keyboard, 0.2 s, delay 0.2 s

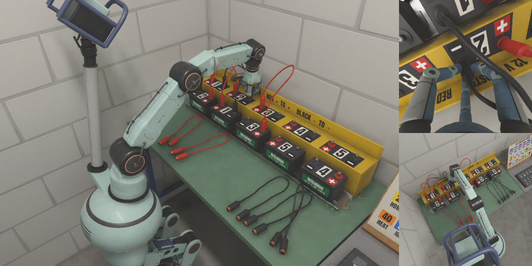R 208 769 1317, 2 97 23, 26 -23 94, 18, tips 0 -15 145, 16 11 146, -14 9 145. Base. Camera 949, -3 61 80, 100 5 0

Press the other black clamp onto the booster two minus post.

> f2 x15
